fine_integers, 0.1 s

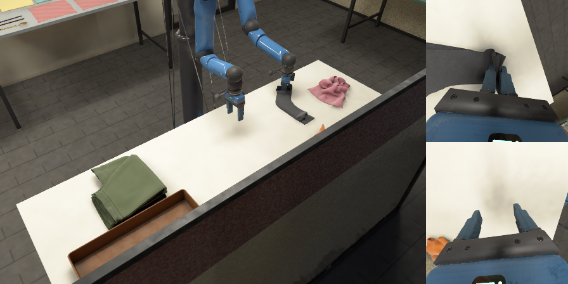R 299 -409 112, 8 -4 -100, -85 53 -9, 70. L 452 29 23, -5 28 -96, -18 94 28, 12. Base. Camera 699 -1733 1246, -26 67 -69, 93 36 0
29903,-40856,11220,-15013,27056,-1166,7041,45184,2931,2340,2875,-30706,-4393,1247,0,0,0

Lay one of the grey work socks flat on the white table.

29908,-40860,11195,-15012,27055,-1157,7041,45338,2479,2548,2820,-30145,-6659,1227,0,-10,-1
